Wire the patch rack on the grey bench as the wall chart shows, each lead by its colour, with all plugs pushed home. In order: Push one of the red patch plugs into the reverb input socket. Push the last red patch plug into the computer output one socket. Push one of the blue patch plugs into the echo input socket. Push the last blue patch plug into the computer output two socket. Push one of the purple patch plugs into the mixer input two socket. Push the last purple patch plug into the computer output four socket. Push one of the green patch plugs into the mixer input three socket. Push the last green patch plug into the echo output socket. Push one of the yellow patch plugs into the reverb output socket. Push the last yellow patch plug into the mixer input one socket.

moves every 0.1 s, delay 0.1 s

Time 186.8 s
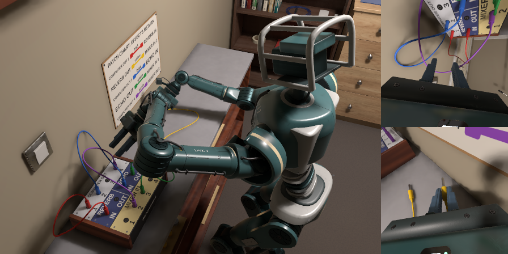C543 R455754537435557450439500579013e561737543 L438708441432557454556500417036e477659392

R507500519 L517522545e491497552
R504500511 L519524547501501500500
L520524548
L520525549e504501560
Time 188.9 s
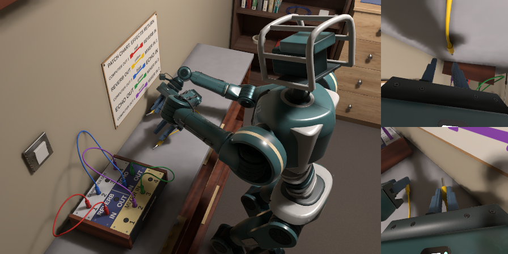C543 R458754543435557450439500579013e563736546 L465758505432557455555500417036e487688468

L503515497e502506502
L503518498e502509502
L501516499
L500511499
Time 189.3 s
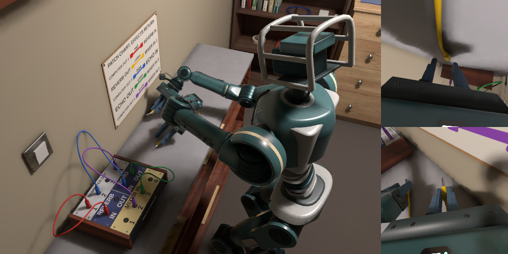C543 R458754543435557450439500579013e563736546 L466764504432557455555500417036e488690469

L500507500
L500505500
L500505500
L500503500
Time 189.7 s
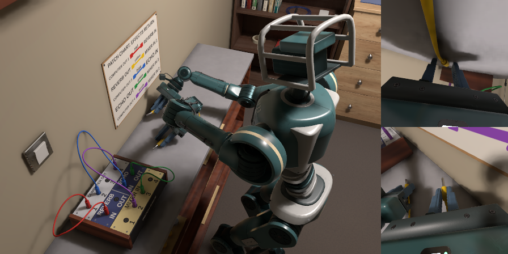C543 R458754543435557450439500579013e563736546 L466767504432557455555500417036e488693469

hold
L500502500501500499464
hold
hold
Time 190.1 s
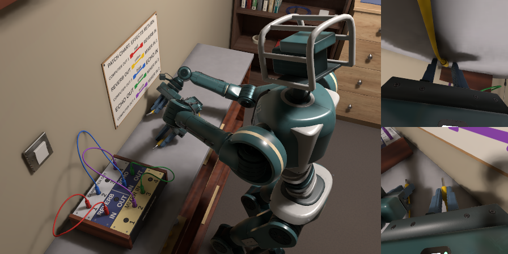C543 R458754543435557450439500579013e563736546 L466767504432557454556500417030e488693469

hold
hold
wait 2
L499502501500501500500
hold
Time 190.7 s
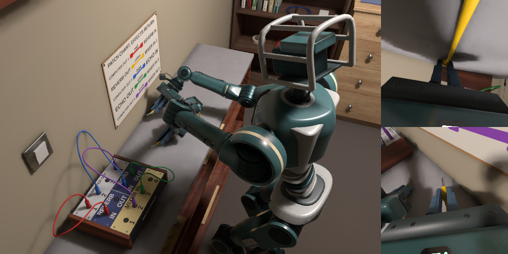C543 R458754543435557450439500579013e563736546 L466767504432558454556500417013e488693469

hold
R504486505500498499500 L502496499502500499500
R509471511500496499500 L504489498503499497500
R513461514501495499500 L506482497503499496500
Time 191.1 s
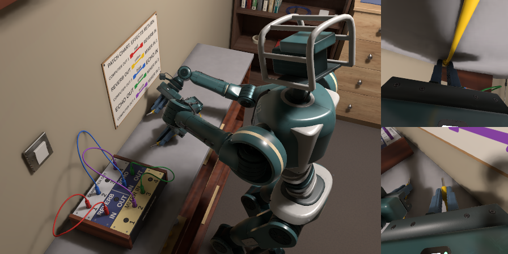C543 R458752544436557449438500578013e563736547 L466766504432558455555500417013e488692469

R515459513501494499500 L508480496503498496500
R517457512501492499500 L508479495503497495500
R519456510501491498500e498475518 L507479495503497494500
R522456507502489498500 L506479495504496494500e493482488
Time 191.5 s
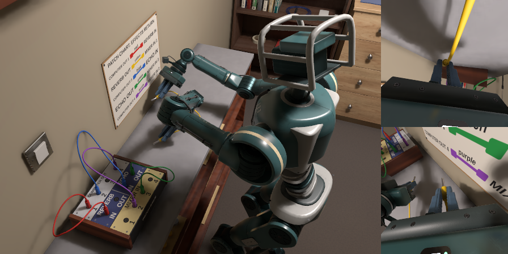C543 R465735549442559444431500572013e563728553 L469758503437565457557501418013e484686464

R524459504502488498500 L506480495505495494500
R525463500502486498500 L505480495506494493500
R527466496503485497500 L503481494506493492500
R532472489504482497500e504479512 L500483493507492491500
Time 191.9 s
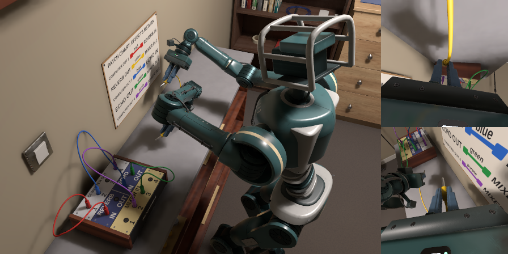C543 R476715551456563436418500557013e561715560 L472748500448575458564501423013e479678456

R537477482504479498500e511481517 L497486492508491491500
R545482474504476498500e518485520 L494488491509489491500
R552485467505473498500e521485521 L492490488510487491500
R554486463506471498500e517481518 L491490486511485491500
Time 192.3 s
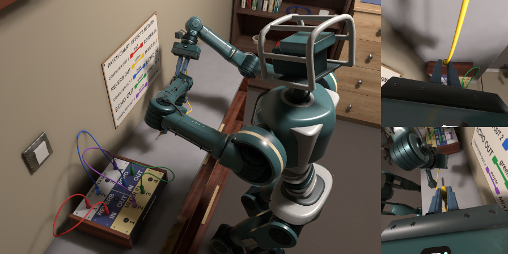C543 R491707544475568431406499533013e566710566 L471743497463584461573501432013e475675449

R550487463507470498500e513475514 L491489484512484491500
R539488469508470499500e504468508 L491487484513484491500
R527487476509471501500e496462502 L492484484514483492500
R514486483511473502500 L493481485515483493500
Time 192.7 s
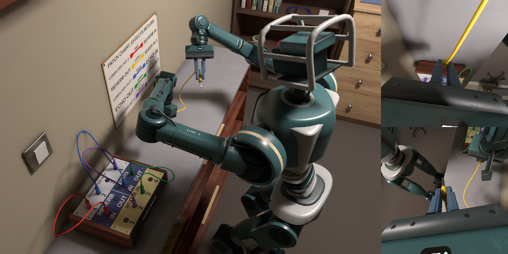C543 R511701529506576435400500491013e571699572 L467738491483594471587500451013e470675433

R505485489514475504500e487450490 L494477485516483493500
R499486492517476508500e492442489 L494473485517483494500
R498486495519477511500e497444487 L495469486518483495500
R497487495520478514500e501451486 L495467486518482497500
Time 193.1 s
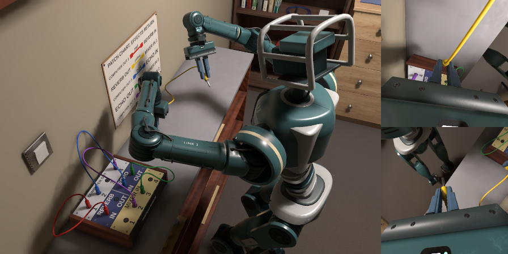C543 R515695524522588458411500454013e567679569 L464728484498600492597500475013e468673414

R494485496520479517500e508451487 L494464486519482498500
R494485497520480519500e515452488 L494463486519483499500
R493486497520481521500e520456489 L494462487518483500500
R492486497518483523500e521468494 L494462487517484501500
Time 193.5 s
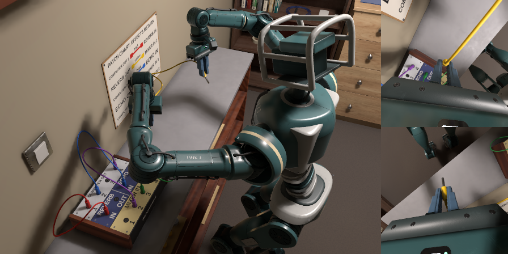C543 R513689522508599492430500428013e570658563 L462713478500598519600500501013e471673395

R492486497516484523500e518481499 L494462487517484502500
R492486497514485523500e517489503 L494464488516485503500
R492486496512486523500 L494466489515486504500
R492487497510488521500 L494468490513488504500
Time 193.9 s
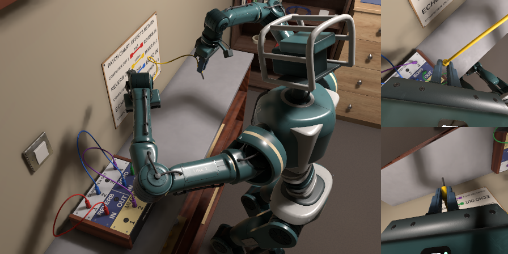C543 R509683520473595516450500413013e578648562 L459697473489590542597500525013e476674381

R493488497508490519500e510503508 L495472490511489503500
R496493498505495512500e505504506 L497483494506494502500
L499495498502498501500
R500500500500500500500
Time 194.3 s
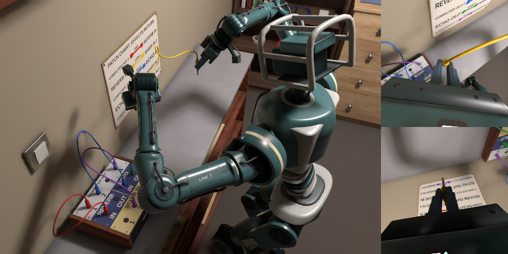C543 R507678519447582521463500407013e583648565 L457686469478582553592499539013e479675374

hold
hold
hold
hold
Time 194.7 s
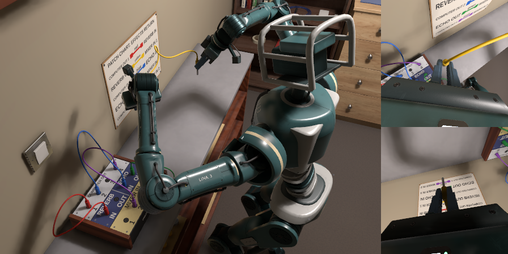C543 R507678519447582521463500407013e583648565 L457686469478582553592499539013e479675374

B500503504
B499509511
B497517521
L499500498 B496523530
